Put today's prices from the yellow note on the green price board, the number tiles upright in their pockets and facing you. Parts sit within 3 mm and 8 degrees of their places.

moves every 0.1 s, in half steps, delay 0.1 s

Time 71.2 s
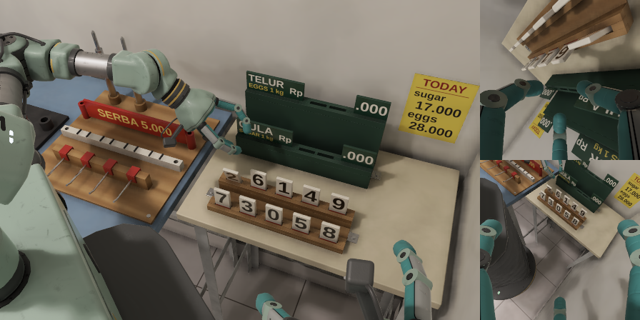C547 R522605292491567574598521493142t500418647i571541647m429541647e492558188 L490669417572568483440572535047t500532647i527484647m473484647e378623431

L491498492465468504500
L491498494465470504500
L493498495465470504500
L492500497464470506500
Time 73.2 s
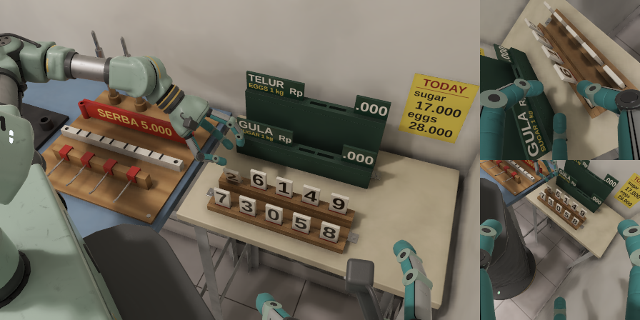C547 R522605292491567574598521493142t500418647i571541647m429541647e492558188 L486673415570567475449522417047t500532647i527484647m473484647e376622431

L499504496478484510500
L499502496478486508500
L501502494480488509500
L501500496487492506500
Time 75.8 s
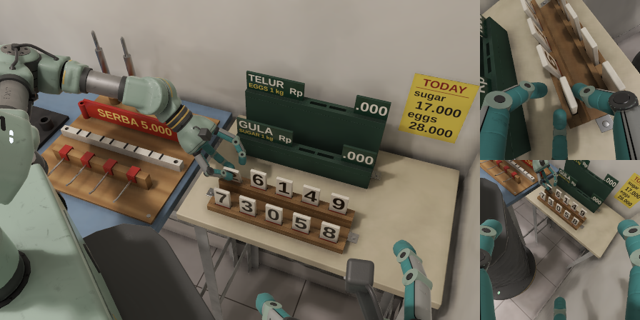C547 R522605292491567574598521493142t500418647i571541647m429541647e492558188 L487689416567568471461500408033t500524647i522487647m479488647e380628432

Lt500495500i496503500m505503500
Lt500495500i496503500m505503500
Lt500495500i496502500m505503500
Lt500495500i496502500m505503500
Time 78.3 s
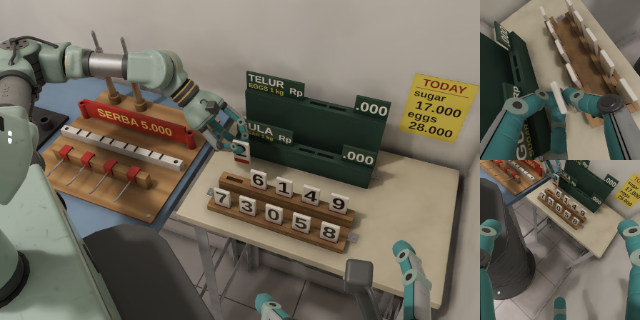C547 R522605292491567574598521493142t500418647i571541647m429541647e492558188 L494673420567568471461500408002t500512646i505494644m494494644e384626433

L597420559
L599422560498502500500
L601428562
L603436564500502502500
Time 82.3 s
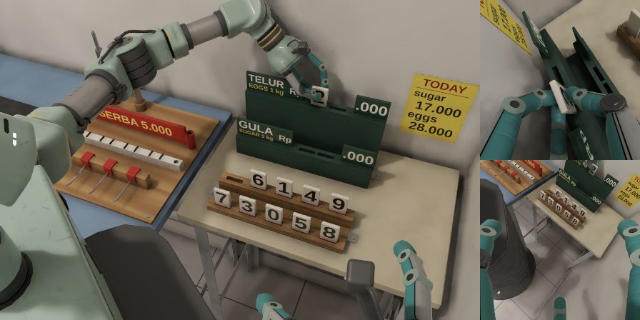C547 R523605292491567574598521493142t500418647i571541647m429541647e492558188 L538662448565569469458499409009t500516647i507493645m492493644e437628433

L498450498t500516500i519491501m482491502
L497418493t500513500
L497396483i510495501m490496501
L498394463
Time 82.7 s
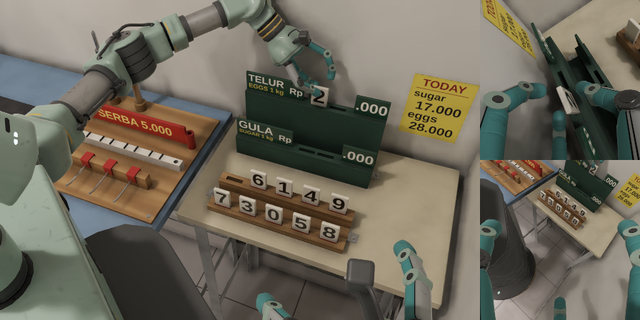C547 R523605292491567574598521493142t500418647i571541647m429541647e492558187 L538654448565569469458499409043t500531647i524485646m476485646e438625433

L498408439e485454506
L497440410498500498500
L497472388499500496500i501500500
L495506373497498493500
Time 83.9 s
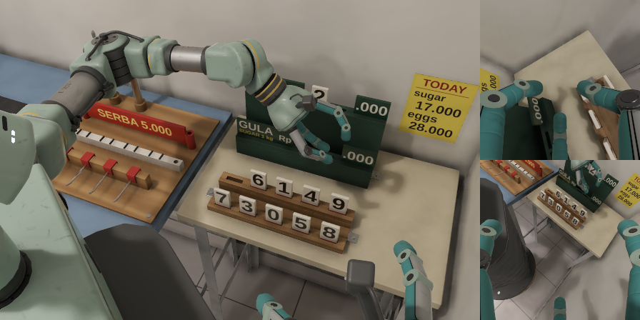C547 R523605292491567574598521493142t500418647i571541647m429541647e492558187 L538658396571563469460500408047t500532647i528484647m473484647e428627435

L497586408
L497580424
L498570441
L497558461500500498500
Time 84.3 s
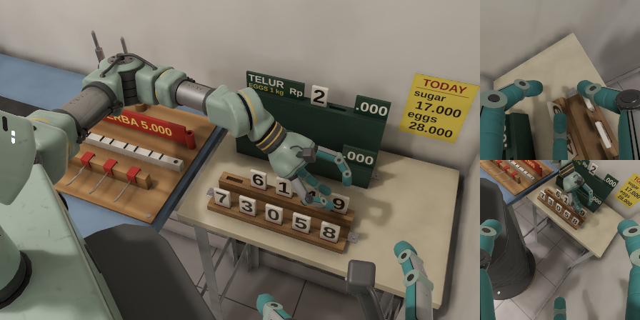C547 R523605291491567574598521493142t500418647i571541647m429541647e492558187 L537673381572562468460500408047t500532647i528484647m473484647e432637433

L498544477
L498526489
hold
hold
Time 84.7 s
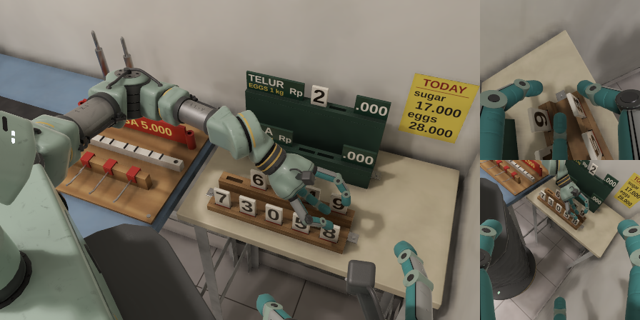C547 R523605291491567574598521493142t500418647i571541647m429541647e492558187 L537680377572562469460500408047t500532647i528484647m473484647e434644430

hold
L498522500t500496500i497502500m503502500
L500546500500498500500t500495500i496503500m504502500
L498562500t500495500i496503500m504502500
L498558500t500495500i496503500m504502500
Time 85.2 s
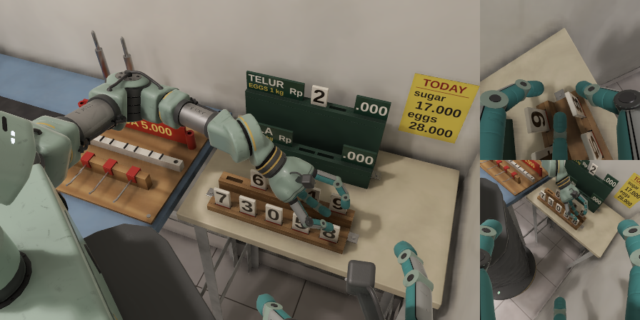C547 R523605291491567574598521493142t500418647i571541647m429541647e492558187 L538684377572562469460500408042t500529647i526485647m475486647e433647429

L498548500t500495500i495503500m504503500
L498536500t500495500m504503500
L498520500t500495500i495503500m504503500
Lt500495500i495503500m505502500
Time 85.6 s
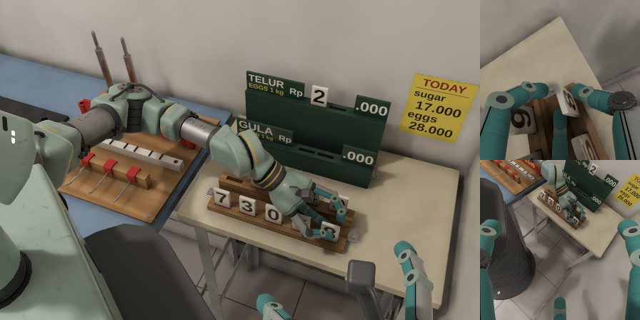C547 R523605291491567574598521493142t500418647i571541647m429541647e492558187 L538693377573562469461500408031t500523647i521488647m479488647e433652427

Lt500495500i495503500m505502500
Lt500495500i495503500m505502500
Lt500495500i495503500m505503500
Lt500495500i495503500m505503500
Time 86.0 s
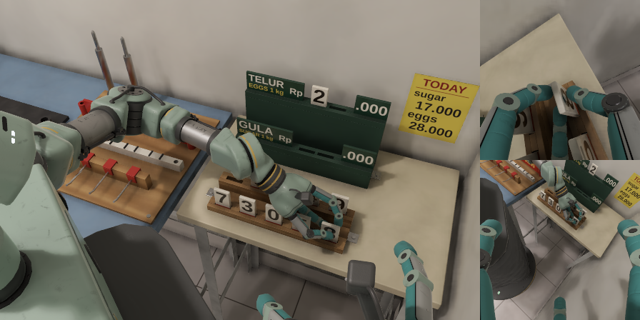C547 R523605291491567574598521493142t500418647i571541647m429541647e492558187 L538694377573562469461500408019t500517647i515491647m485491647e432653427

Lt500495500i495503500m505503500
Lt500500499i499501500m505503500
Li500500499m506504499
Lt500500499m506504499
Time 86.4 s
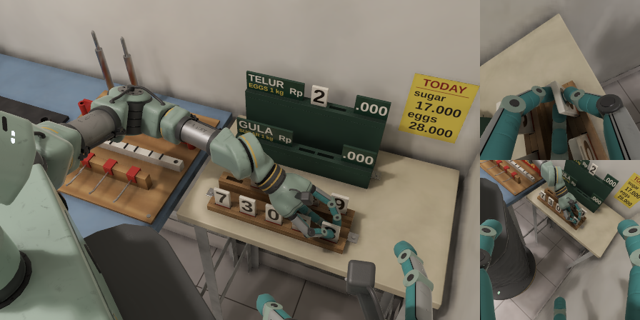C547 R523605291491567574598521493142t500418647i571541647m429541647e492558187 L538694377573562469461500408011t500514648i511493648m489493648e432653427

Lt500498499i497502498m502502498
Lt500487495i485509492m512508492
Lt500478488i475515482m522515481
Lt500473483i472518476m528519475
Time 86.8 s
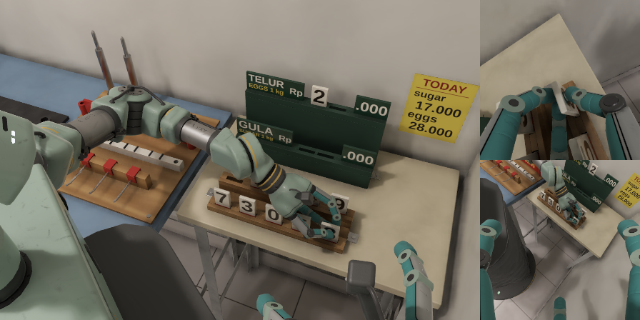C547 R523605291491567574598521493142t500418647i571541647m429541647e492558187 L538694377573562469461500408006t500515647i508494645m494495646e432653427

L498488500i475517478
L498468500i474517477m527518475
L499442506t500475484m527518475e508460515
L499416516
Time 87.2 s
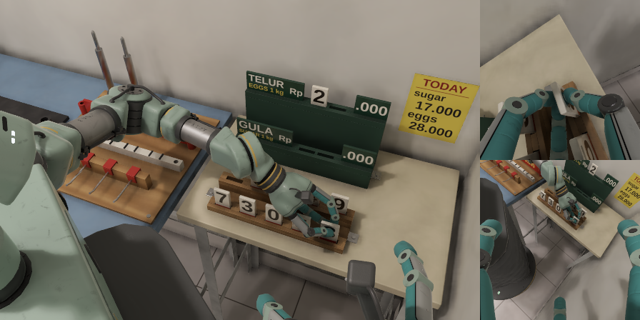C547 R523605291491567574598521493142t500418647i571541647m429541647e492558187 L538693377573562469461500408002t500513646i505495644m495495645e433652427

L504402535
L508396560
L512398583500502500500
L514404598
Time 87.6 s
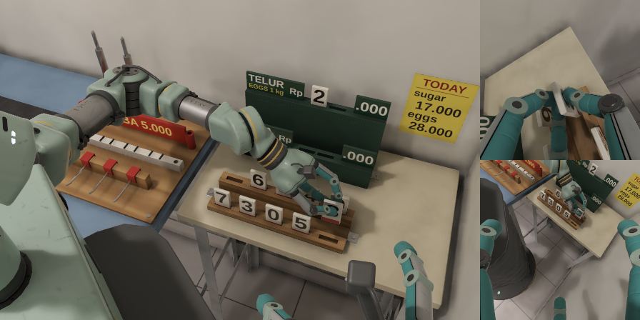C547 R523605291491567574598521493142t500418647i571541647m429541647e492558187 L539678382573562469461500408002t500513646i505495644m495495645e433641431

L514410606500502502500
L515418612
L517422616
L516430618500502500500
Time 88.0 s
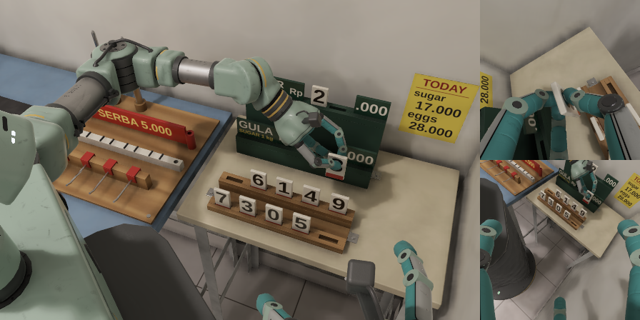C547 R523605292491567574598521493142t500418647i571541647m429541647e492558187 L542663399572562469460500408002t500513646i505495644m495495645e431630435

L518434619500502500500
L518444623
L518454623500502502500
L518468623
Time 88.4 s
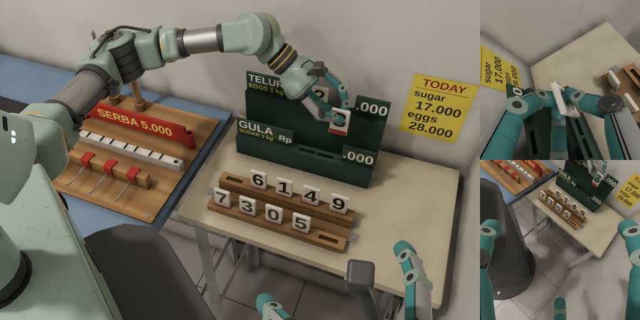C547 R523605292491567574598521493142t500418647i571541647m429541647e492558187 L545652420571563468459500409002t500513646i505495644m495495645e433624435

L516490608
L514516588500500500500
L508534560
L503540533
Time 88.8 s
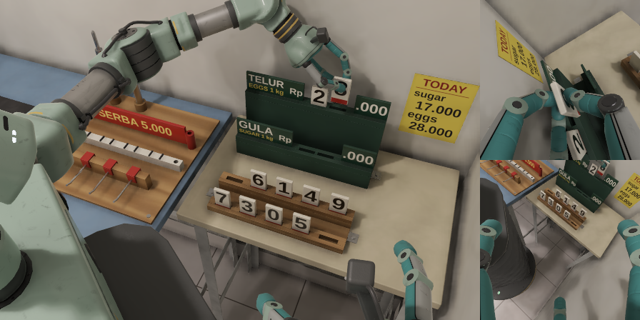C547 R523605292491567574598521493142t500418647i571541647m429541647e492558187 L548649440570563467458499409002t500513646i505495644m495495645e442623432

L498532514
L498518502
hold
hold
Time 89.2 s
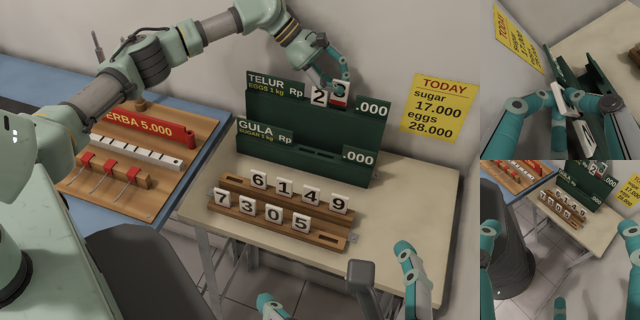C547 R523605292491567574598521493142t500418647i571541647m429541647e492558187 L549655444570563467458499409002t500513646i505495644m495495645e445625431

hold
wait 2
L496502497
L496506497498500498500
L498508498
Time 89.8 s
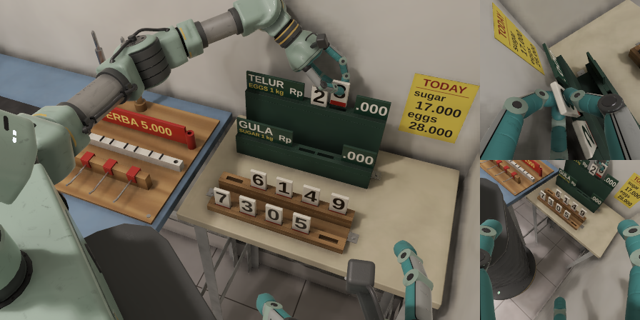C547 R523605292491567574598521493142t500418647i571541647m429541647e492558187 L549656444570563467458499409002t500513646i505495644m495495645e445626431

L498510498
L498510498
L498510498
L498510498
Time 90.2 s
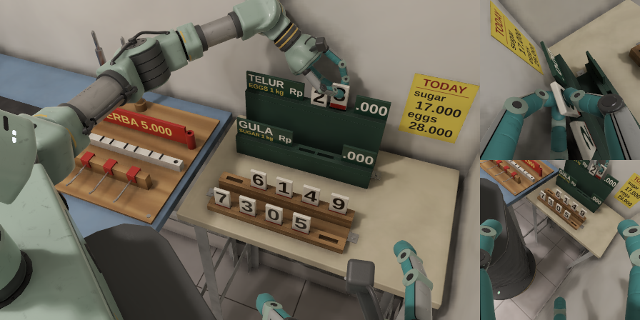C547 R523605292491567574598521493142t500418647i571541647m429541647e492558187 L549658444571562467458499409002t500513646i505495644m495495645e445627430

L498510500
L496512499
L496510499
L496510497
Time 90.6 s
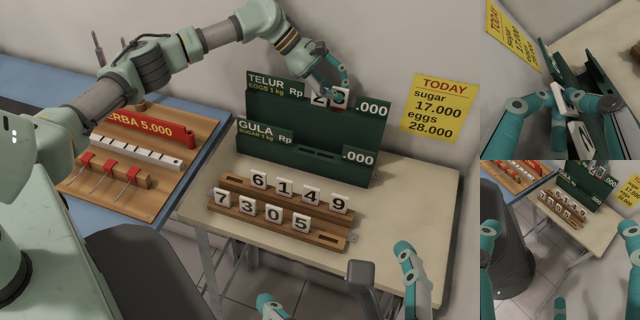C547 R523605292491567574598521493142t500418647i571541647m429541647e492558187 L549660444571562467458499409002t500513646i505495644m495495645e445629430

L498508498
L498506498
hold
hold
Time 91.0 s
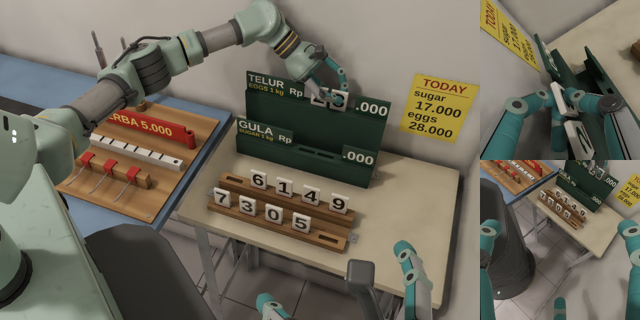C547 R523605292491567574598521493142t500418647i571541647m429541647e492558187 L549662444571562467458499409002t500513646i505495644m495495645e445630430

Lt500481489i480513484m522514483
L498502500t500493497i492505495m508505495
Lt500501500i501500500m499500500
Lt500502500i502499500m498499500
Lt500503500i502499500m497499500
L498496498t500503500i503498500m497498500
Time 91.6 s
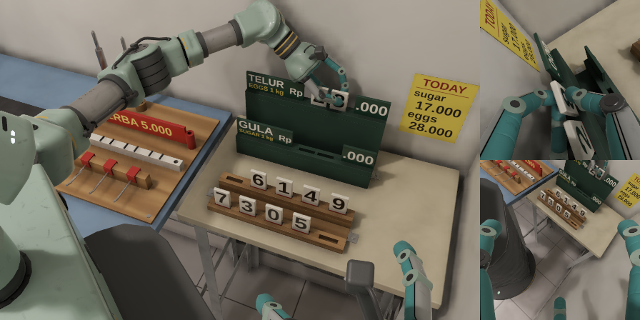C547 R522605292491567574598521493142t500418647i571541647m429541647e492558187 L549663444571562467458499409007t500516647i508494645m493494646e445630430

L496478497t500513500i512494501m485493500
L496454497t500517500i518491502m480490501
L494424497t500512500m483492501
L493404493i511495501
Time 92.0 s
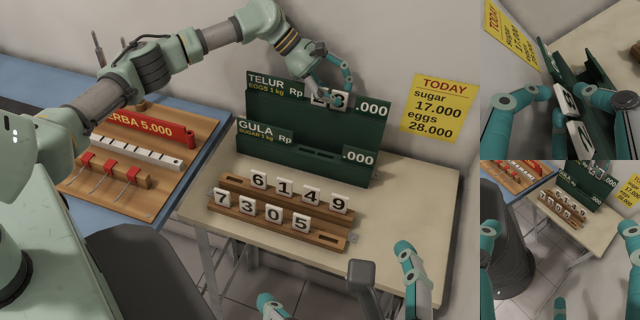C547 R523605292491567574598521493142t500418647i571541647m429541647e492558187 L549659444571562467458499409036t500530647i520487646m479487646e445629430

L483398481
L473408467e467450517
L458438450e442472521
L444472436502498502500
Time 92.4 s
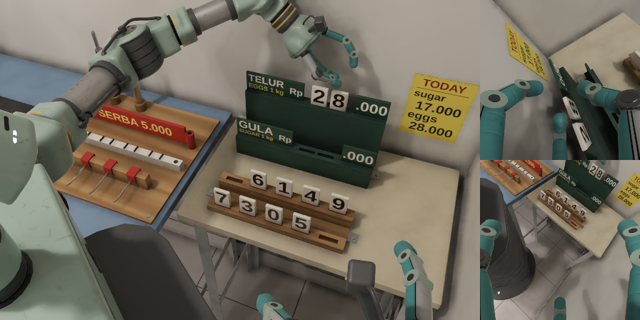C547 R523605292491567574598521493142t500418647i571541647m429541647e492558187 L546643440571562467458499409047t500532647i527484647m473484647e442621432

L434512424
L429540417
L429562415500500502500
L431572417502500502500
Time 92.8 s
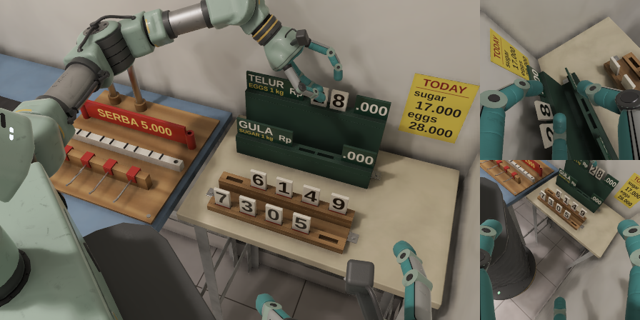C547 R522605292491567574598521493142t500418647i571541647m429541647e492557187 L536645428571563469460500408048t500532647i528484647m473484647e427621436

L435580420
L438584424
L441584429500500500500
L446582436
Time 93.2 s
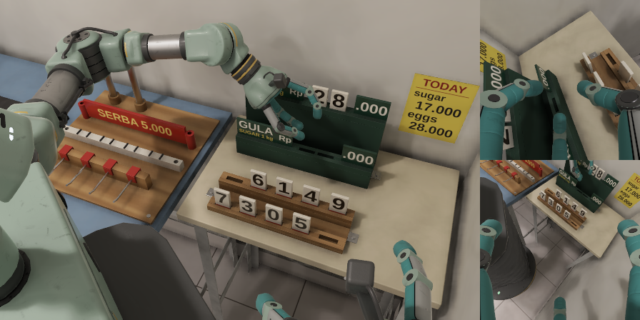C547 R522605292491567574598521493142t500418647i571541647m429541647e492557187 L525659415570564469460500408048t500532647i528484647m473484647e414626437

L454572446500500502500
L463562457
L473548467
L480536476500500500500
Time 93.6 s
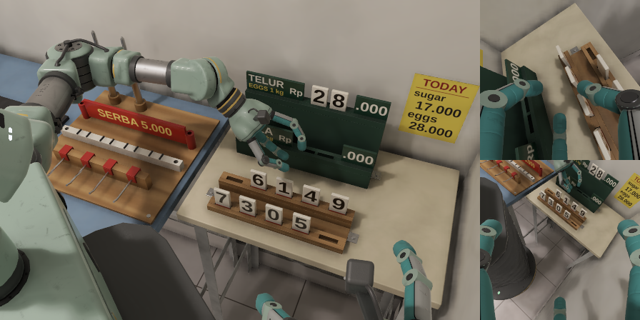C547 R522605292491567574598521493142t500418647i571541647m429541647e492557187 L517672406570565470460500408048t500532647i528484647m472484647e407631436

L488520486
hold
hold
hold
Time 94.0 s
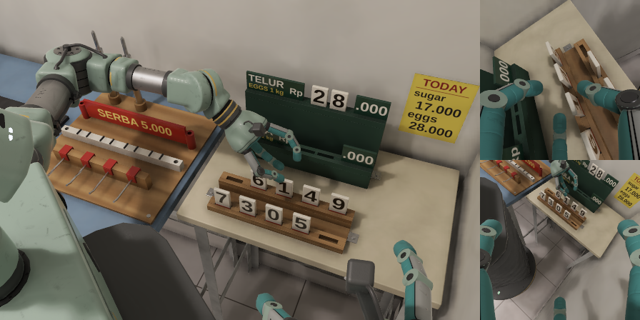C547 R523605292491567574598521493142t500418647i571541647m429541647e492557187 L515676404570565470460500408048t500532647i528484647m472484647e405633436

L500522500t500496500i496502500m504503500
L500546500t500495500i495503500
L500562500t500495500m504503500
L500558500502500500500t500495500i495503500m505503500
L498548500t500495500i495503500m505503500
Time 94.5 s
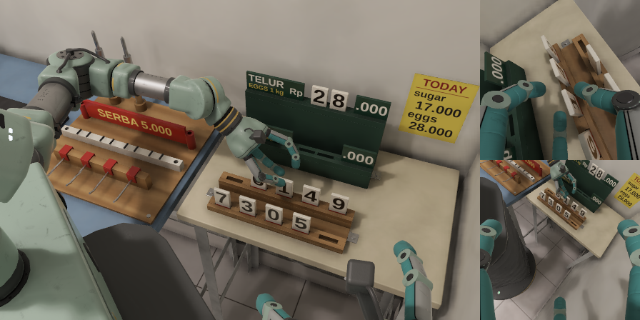C547 R523605292491567574598521493142t500418647i571541647m429541647e492557187 L516682404570565469460499408039t500527647i524486647m476486647e406636435

L498536500t500495500i495503500m505503500e506512499
L496522499t500495500i495503500m505503500
Lt500495500i495503500m505503500
L498500500t500495500i495503500m505503500
